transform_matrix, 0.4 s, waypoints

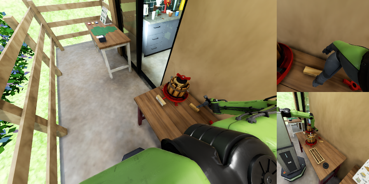R 276 -678 130, 34 1 -94, 9 -100 2, 96, tips 15 -12 123, 23 102 125, 6 106 125, -10 40 66. Base. Head -23 53. Camera 135 -29 805, 55 -24 -80, -39 -92 0
matrix: 0.934 0.091 0.345 0.276 0.092 -0.996 0.011 -0.678 0.344 0.021 -0.939 0.130; gripper: 0.096; thumb: 0.015 -0.012 0.123; index: 0.023 0.102 0.125; middle: 0.006 0.106 0.125; ring: -0.010 0.040 0.066
base: 0.000 0.000 0.000
head: -0.400 0.919

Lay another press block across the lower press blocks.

matrix: 0.930 0.092 0.357 0.265 0.095 -0.995 0.010 -0.680 0.356 0.025 -0.934 0.132; index: 0.023 0.105 0.124
base: -0.002 0.000 -0.006
head: -0.385 0.924
